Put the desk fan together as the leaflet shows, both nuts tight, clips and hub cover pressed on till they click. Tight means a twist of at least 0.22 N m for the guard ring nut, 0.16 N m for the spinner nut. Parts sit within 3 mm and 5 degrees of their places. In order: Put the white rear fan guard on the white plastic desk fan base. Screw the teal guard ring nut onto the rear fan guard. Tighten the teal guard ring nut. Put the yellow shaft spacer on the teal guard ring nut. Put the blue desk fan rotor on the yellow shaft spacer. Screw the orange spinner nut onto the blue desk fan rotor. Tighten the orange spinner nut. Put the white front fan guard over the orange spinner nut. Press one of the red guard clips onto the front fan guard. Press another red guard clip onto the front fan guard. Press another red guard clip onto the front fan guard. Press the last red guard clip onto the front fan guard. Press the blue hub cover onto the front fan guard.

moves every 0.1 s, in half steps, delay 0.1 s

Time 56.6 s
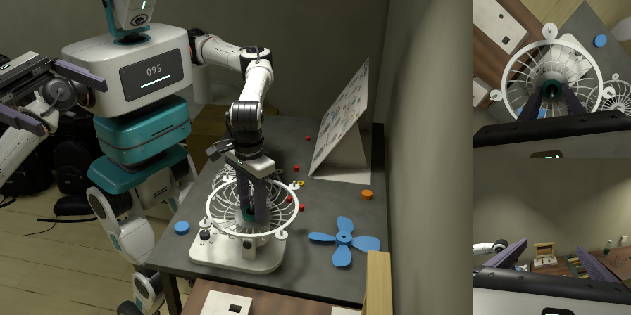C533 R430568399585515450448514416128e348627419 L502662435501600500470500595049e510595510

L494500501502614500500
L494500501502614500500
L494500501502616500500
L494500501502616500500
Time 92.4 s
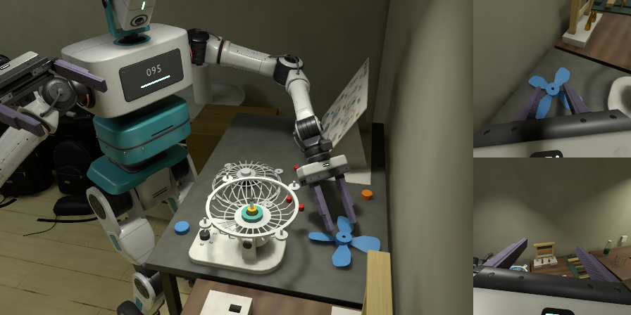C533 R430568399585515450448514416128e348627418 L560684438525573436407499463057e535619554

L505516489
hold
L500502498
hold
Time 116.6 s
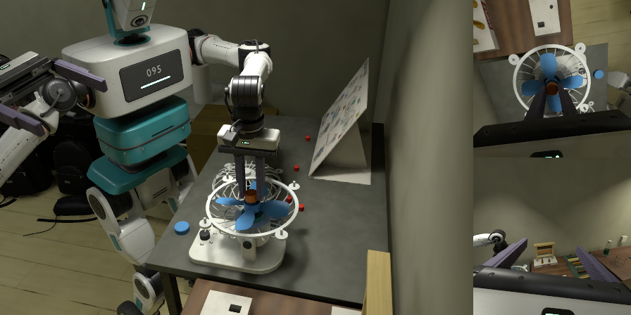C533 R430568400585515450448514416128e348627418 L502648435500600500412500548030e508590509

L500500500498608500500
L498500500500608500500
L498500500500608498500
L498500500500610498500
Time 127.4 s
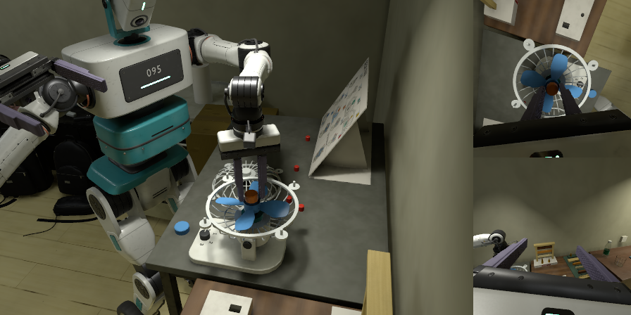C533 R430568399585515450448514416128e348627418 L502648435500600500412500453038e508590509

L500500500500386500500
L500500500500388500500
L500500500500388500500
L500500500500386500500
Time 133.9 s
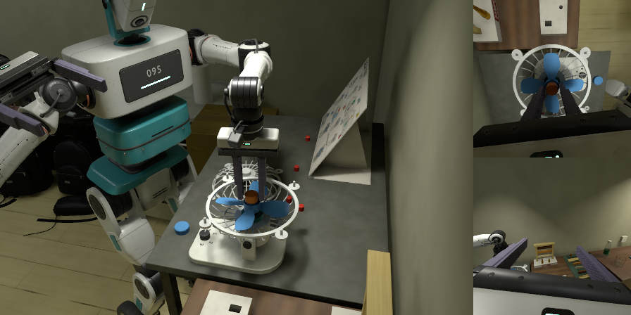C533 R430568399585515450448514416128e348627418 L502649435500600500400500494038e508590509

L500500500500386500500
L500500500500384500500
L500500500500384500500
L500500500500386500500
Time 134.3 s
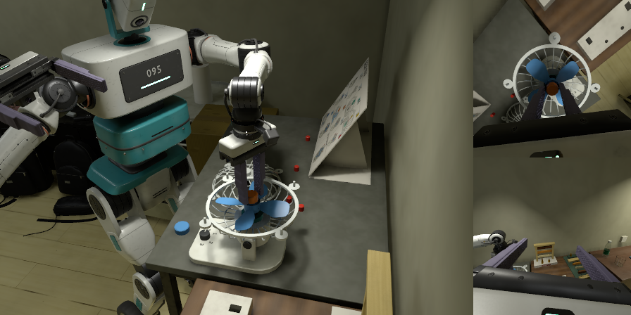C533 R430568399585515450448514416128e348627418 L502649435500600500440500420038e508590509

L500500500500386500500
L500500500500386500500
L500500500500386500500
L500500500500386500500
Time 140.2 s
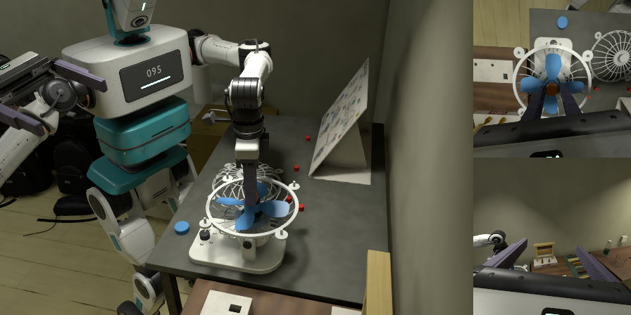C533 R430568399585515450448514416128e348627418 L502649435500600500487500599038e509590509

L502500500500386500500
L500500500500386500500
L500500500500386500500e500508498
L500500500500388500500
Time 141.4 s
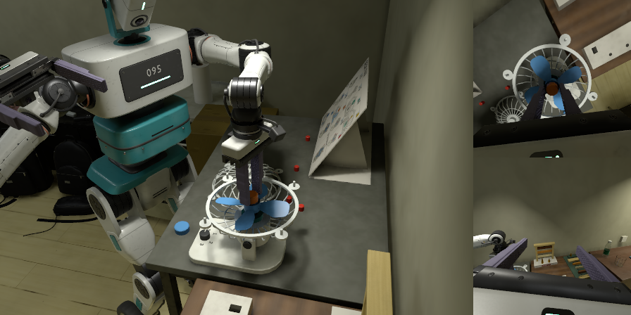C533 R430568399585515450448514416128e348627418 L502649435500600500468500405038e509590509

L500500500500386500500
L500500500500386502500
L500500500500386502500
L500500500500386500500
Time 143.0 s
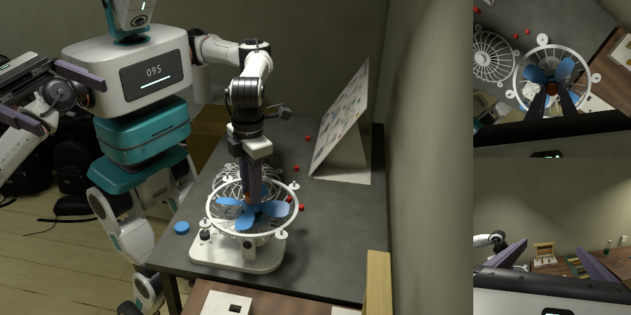C533 R430568399585515450448514416128e348627418 L502649435500600500525500403031e509590509

L498502502500614500500
L498502502500614498500
L498502502500614498500
L498502502500614500500
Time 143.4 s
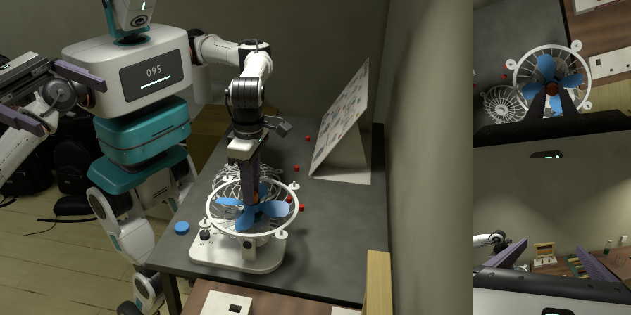C533 R430568399585515450448514416128e348627418 L502649435501600500443500418031e509590509

L498502502502614500500
L498502502502614500500
L500502502500614500500
L500502502502614500500
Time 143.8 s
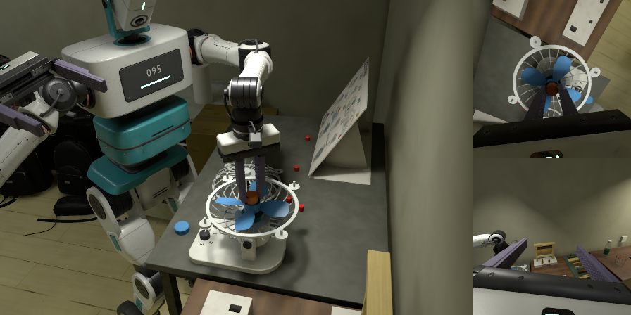C533 R430568399585515450448514416128e348627418 L502649435500600499401500490030e509590509

L500502502502614500500
L500502502500614500500
L500502502500614500500
L500502502500614498500
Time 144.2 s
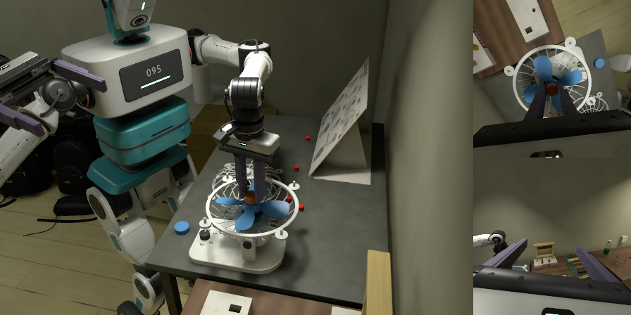C533 R430568399585515450448514416128e348627418 L502649435500600500427500569030e509590509

L500502502500614498500
L500502502500614498500
L502502502500614498500
L502502502500614500500
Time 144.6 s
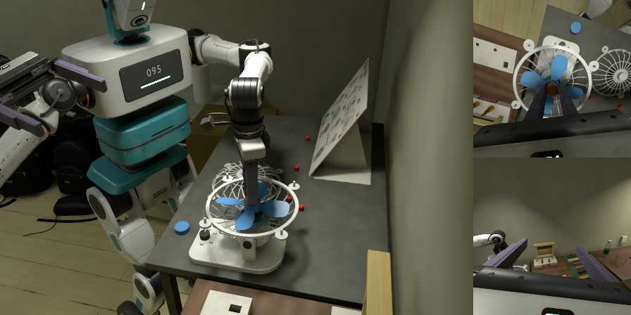C533 R430568399585515450448514416128e348627418 L502649435500600500515500599030e509590509

L502500502500606500500
L502500502500586498500
L500500500500570498500
L500500500500566500500
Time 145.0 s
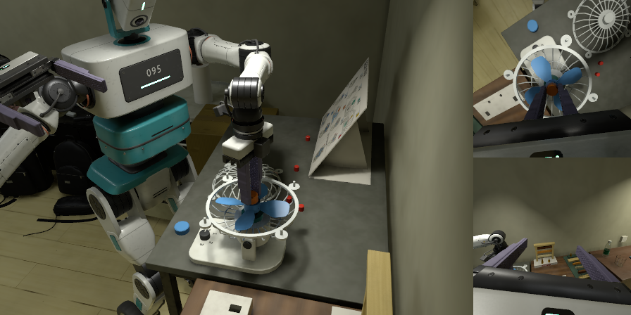C533 R430568399585515450448514416128e348627418 L502649435500600500573500568031e509590509

L500500500500566500500
L500500500500566500500
L500500500500558500500
L500500502500534500500
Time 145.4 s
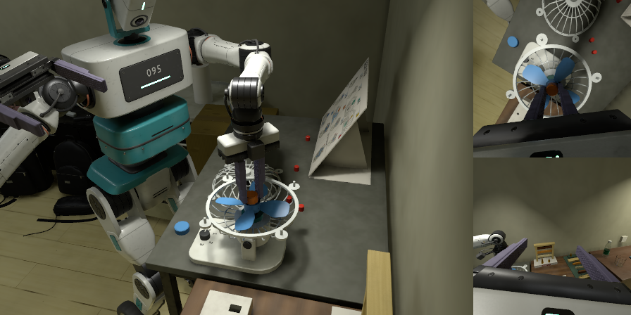C533 R430568399585515450448514416128e348627418 L502649435500600500596500529031e509591509

hold
hold
L500500500500502500510
L500500500500502500508
hold
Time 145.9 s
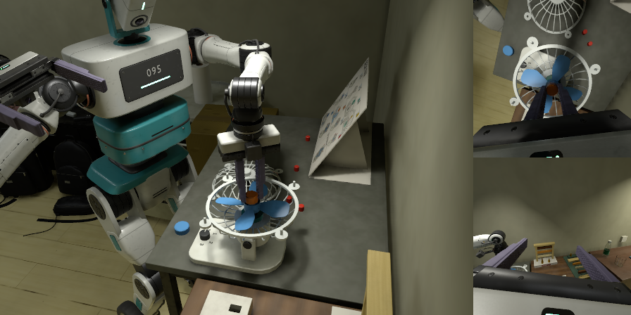C533 R430568399585515450448514416128e348627418 L502649435500600500597500525030e509591509

hold
hold
hold
hold
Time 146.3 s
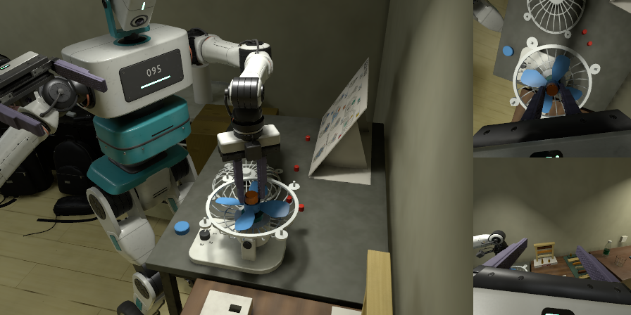C533 R430568399585515450448514416128e348627418 L502649435500600500597500524038e509591509

hold
L500476500
L494454503502494500500
L473452515508468501503
L452466525513442505504
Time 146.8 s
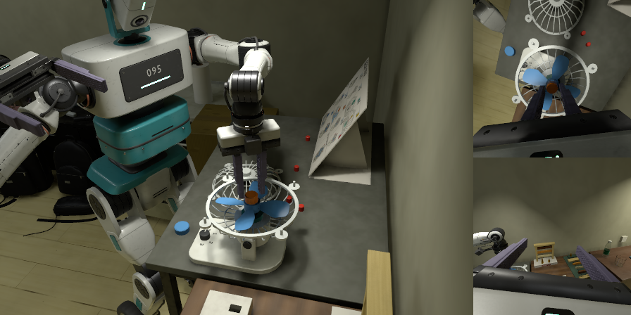C533 R430568400585515450448514416128e348627418 L501643436500600501596500529038e507587509

L450478527513432509500
L456486526513430511503
L462492526513428511500
L466494523511428513500
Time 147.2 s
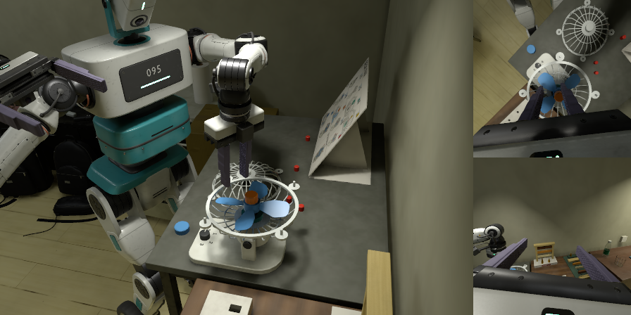C533 R430568399585515450448514416128e348627418 L490638441491599508569500572044e507586509

L472494521510428515500
L478496518508428515503
L483498516504428516500
L489498513502428518500
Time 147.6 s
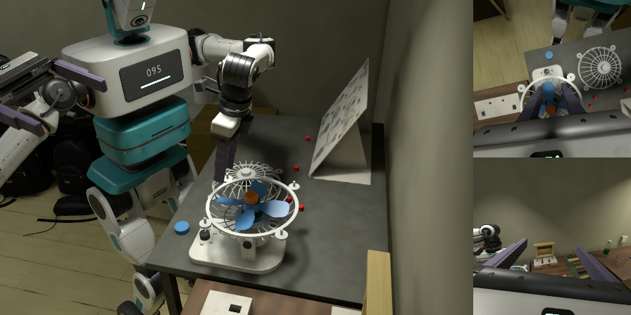C533 R430568399585515450448514416128e348627418 L485637446477597505522500598047e516589515

L493496513500428518500
L499498510498430516503
L507498507496430517500
L513498507496428517500
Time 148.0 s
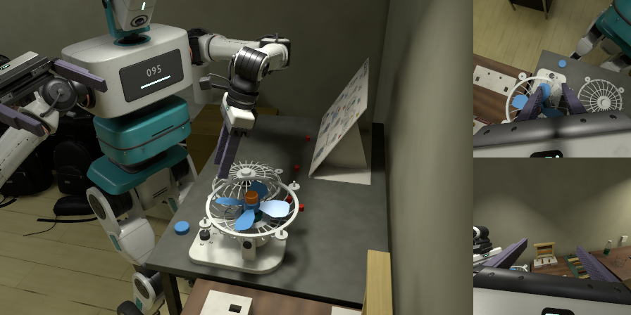C533 R430568399585515450448514416128e348627418 L484637448466593488469501595050e527593528

L519498504493428515500
L526500503489428513500
L535500505487430513500
L541500504487430511500
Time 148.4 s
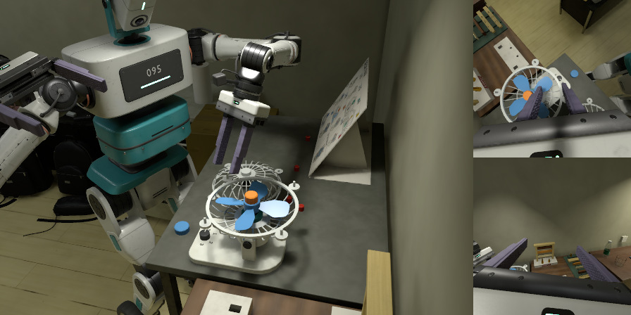C533 R430568399585515450448514416128e348627418 L490637449471587460420501560050e535596544

L546500501487430507500
L550498501486434505500
L548498501488444505500
L542500502490456503500
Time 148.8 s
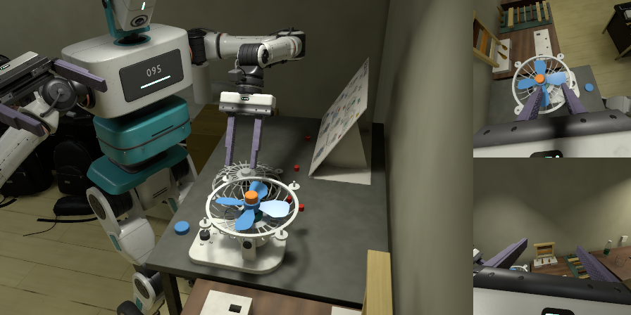C533 R430568400585515450448514416128e348627418 L500636450491581442401500515050e538596555

L530502501494470501500
L520502500496482500500
L512500499498490500500
hold
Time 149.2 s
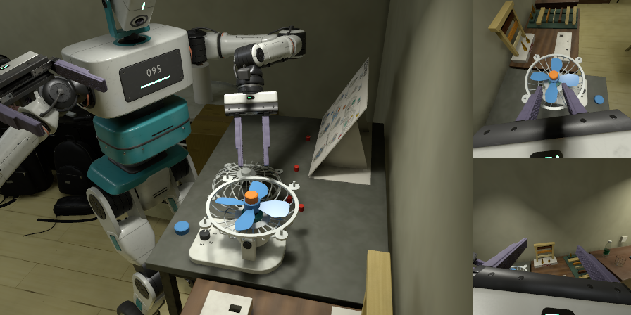C533 R430568399585515450448514416128e348627418 L505636450500579439400500499050e539596557

hold
B499500501
B491500510
B476499527
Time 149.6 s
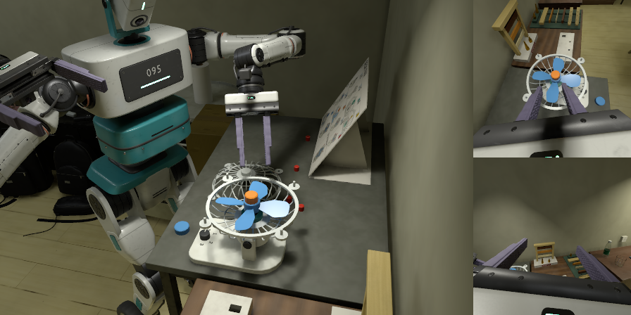C533 R432568401586516452450514415128e348627419 L505637453502579439400500496050e538596559

L499496506 B460498544
R497496506 B451498554
R498498504 L498498504 B449498555
R502500500 B455498550
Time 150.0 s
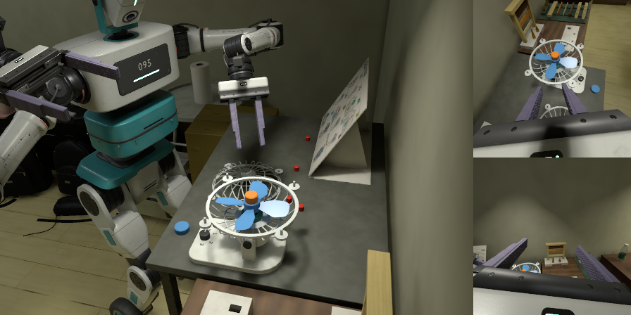C533 R436568420593515466464514408128e351627423 L501636483512579440402500481050e518596590

B467499537
B484499519
R504504496
R501504494 L503504494
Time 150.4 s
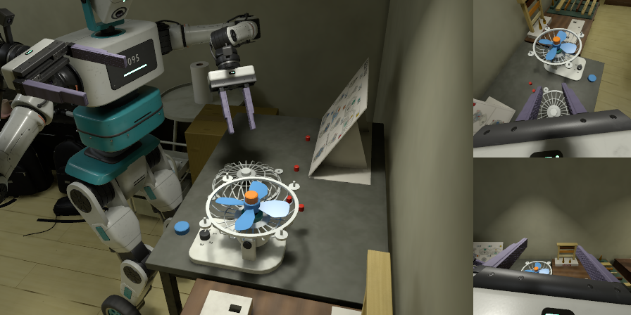C533 R437568425594515471469514406128e353627424 L498636491515579441403500476050e506596604

R500502498
R498498502
L498498500
hold
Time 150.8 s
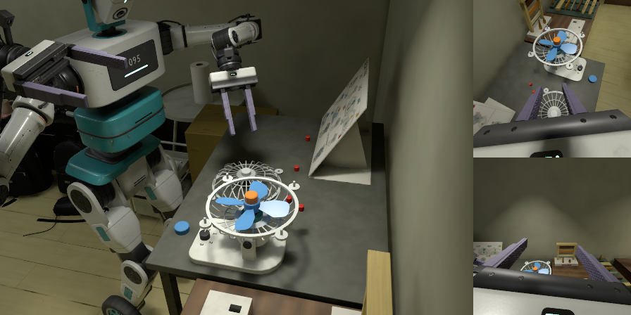C533 R437568425594515471469514406128e353627424 L498636491515579441403500476050e507596602

hold
hold
L499520514
L499544528
L498568542
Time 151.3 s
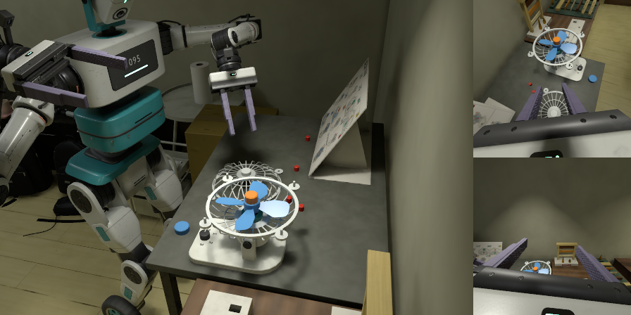C533 R437568425594515471469514406128e353627424 L498639493515579441403500476050e507598606

L499582552
L497586555
L497582553
L498570544
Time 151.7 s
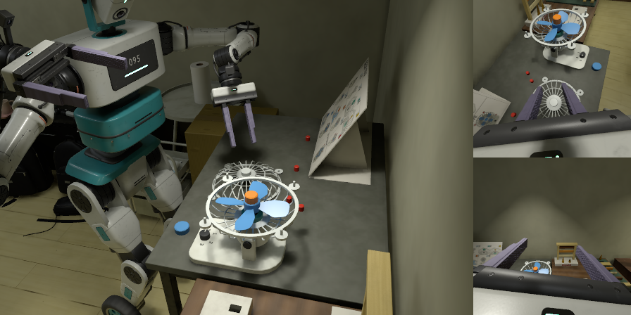C533 R437568425594515471469514406128e353627424 L498659505515579441403500476050e504608619

L500556536e486518538
L500538524e491510527
L499522514e495504513
L499510506
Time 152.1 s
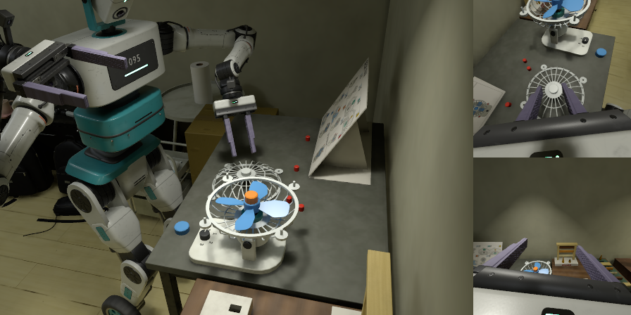C533 R437568425594515471469514406128e353627424 L497668511515579441403500476050e502611625

L500502502
hold
hold
L501518488
L504534478500498500500
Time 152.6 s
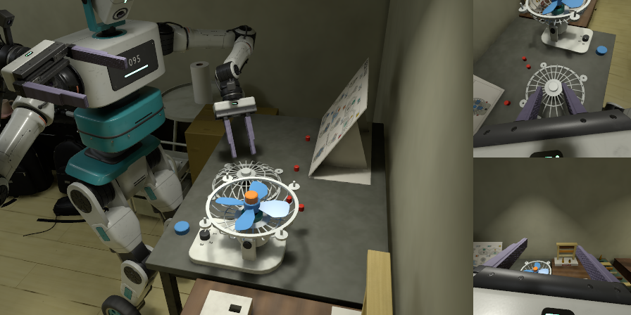C533 R437568425594515471469514406128e353627424 L498670510515579441403500476050e502611624

L505542473
L506538475
L504528483
L503518490
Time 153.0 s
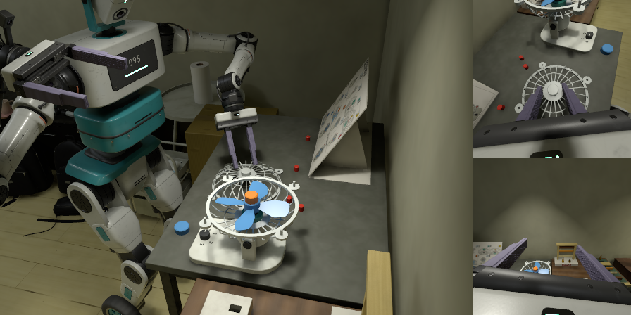C533 R437568425594515471469514406128e353627424 L499677506515579441403500475050e502616619

hold
L500502500
hold
L500500500
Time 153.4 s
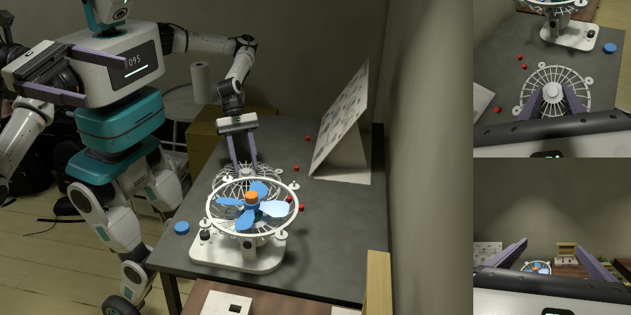C533 R437568425594515471469514406128e353627424 L499679505515579441403500475050e502617618

hold
hold
L500500500500500500460
L500500500500500500460
L500500500500500500460
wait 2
L502500500500500500468
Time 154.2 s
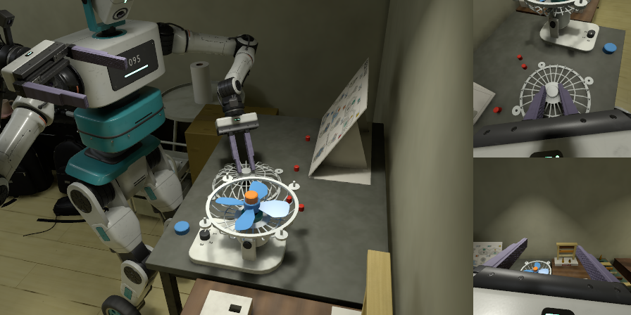C533 R437568425594515471469514406128e353627424 L499679505515579441403500475031e502617618

hold
hold
hold
L500478500
L498450500
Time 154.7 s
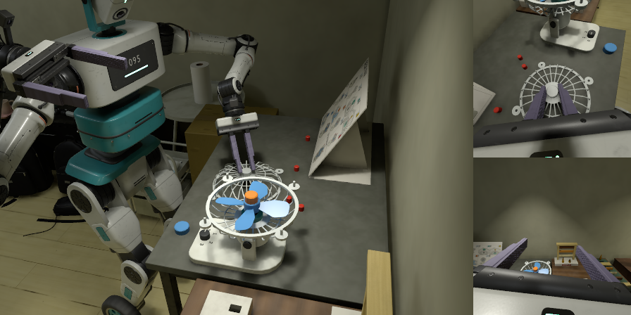C533 R437568425594515471469514406128e353627424 L499679505515579441403500475030e503616618

L498424496e510456499
L499408494
L501402490
L499402486
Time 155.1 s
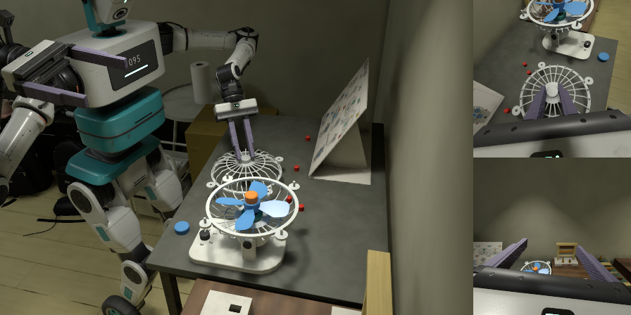C533 R437568425594515471469514406128e353627424 L499658504515579441403500475030e505607617

L498402478
L497402470
L498408460e508452455
L497416450e504450443
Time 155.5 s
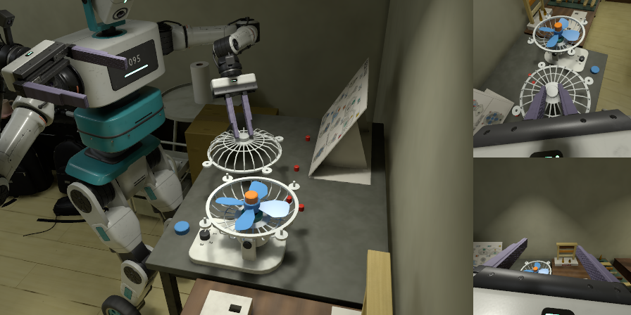C533 R437568425594515471469514406128e353627424 L498637497515579441403500475030e506597609

L497426434
L496440422
L495460410
L496482404
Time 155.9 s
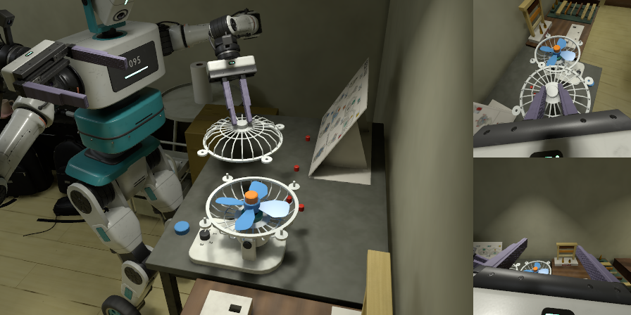C533 R437568425594515471469514406128e352626424 L498625483515580441403500475030e506589591

L497502406
L497514412
L497520428
L498522444
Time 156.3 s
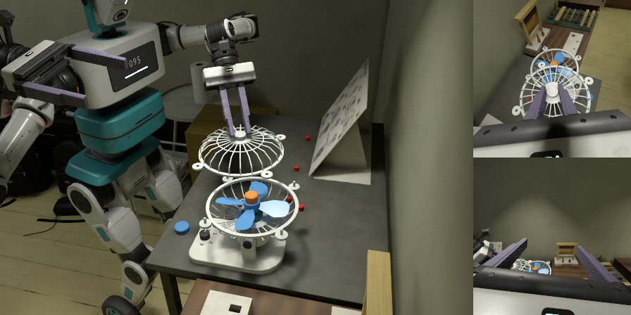C533 R437568425594515471469514406128e352626424 L497626462515580441403500475030e502589573

L500520464
L500512478
hold
L500502498
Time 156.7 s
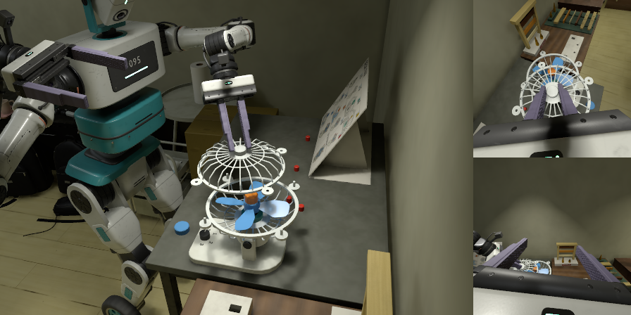C533 R437568425594515471469514406128e352626424 L496629456515579441403500475030e500590568

hold
hold
hold
L506502481
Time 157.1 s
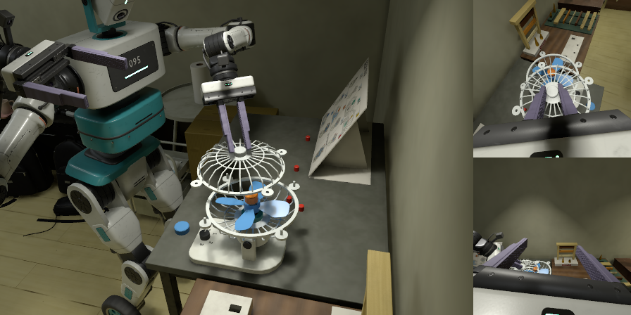C533 R437568425594515471469514406128e352627424 L496629456515579441403500475030e500590568

L510504463
L511506449
L514506442
L516506440
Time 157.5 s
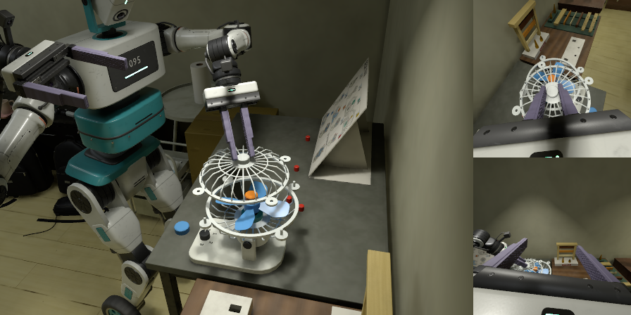C533 R437568425594515471469514406128e352626424 L499631446515579441403500475030e495591559

L514508440
L513508446
L510510457
L508510475
